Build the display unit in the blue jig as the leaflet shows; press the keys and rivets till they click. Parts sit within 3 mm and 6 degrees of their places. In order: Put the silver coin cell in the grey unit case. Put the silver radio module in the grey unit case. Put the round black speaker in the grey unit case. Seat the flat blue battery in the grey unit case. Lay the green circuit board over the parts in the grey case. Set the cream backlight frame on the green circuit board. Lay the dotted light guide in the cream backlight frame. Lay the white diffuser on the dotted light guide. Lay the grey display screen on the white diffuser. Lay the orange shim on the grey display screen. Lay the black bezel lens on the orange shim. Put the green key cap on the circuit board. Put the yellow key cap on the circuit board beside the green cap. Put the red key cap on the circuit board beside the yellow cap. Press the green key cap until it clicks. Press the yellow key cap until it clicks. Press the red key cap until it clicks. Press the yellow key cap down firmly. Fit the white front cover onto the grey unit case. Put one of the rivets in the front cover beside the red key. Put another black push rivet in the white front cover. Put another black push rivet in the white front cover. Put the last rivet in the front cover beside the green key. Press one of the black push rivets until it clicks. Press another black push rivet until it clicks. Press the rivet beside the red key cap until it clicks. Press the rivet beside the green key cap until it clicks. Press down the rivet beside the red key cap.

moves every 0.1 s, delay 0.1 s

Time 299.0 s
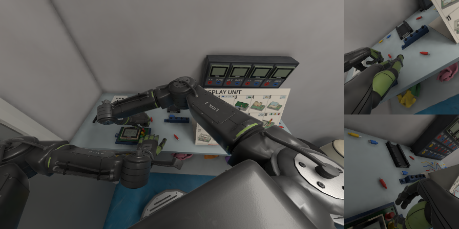C550 R457628337505600502577495564019t515530624i524564625m506564625r490541566l478539559e509561324 L480621294500600500504500400011t557404581i520380617m504377622r483371611l460386593e404570272 E475549

Lt472544504i497570508m502580456r507589463l517575480
Lt470539497m503536454r505554451l514555460
Lt480524494m501507477
Lt489512495i500505499m500501492l504503485
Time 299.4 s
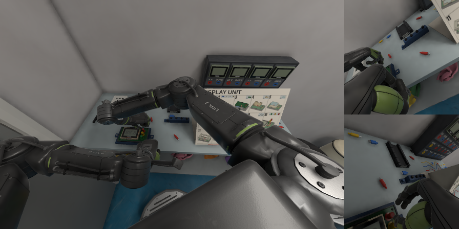C550 R457628337505600502577495564019t515530624i524564625m506564625r490541566l478539559e509561324 L480621294500600500504500400000t527452585i517448626m506456577r490460573l477460566e404570272 E475549

Lt495503496r500500494l501500495
R501493498500499500500 Lt498502498i500503499m500500498r500500495l500501496
R502482498e503486503 Lt499501499
R508475495499495500500e509472507 Lt499501499
